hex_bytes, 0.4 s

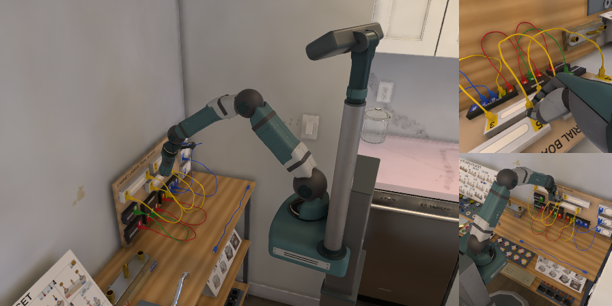R -282 848 1459, -32 57 76, -24 72 -65, 2, tips 16 34 124, 16 58 125, 7 45 63. Camera 1940, 0 47 89, 100 0 0

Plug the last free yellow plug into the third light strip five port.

800800800800800800FFF800800800800800800800800800
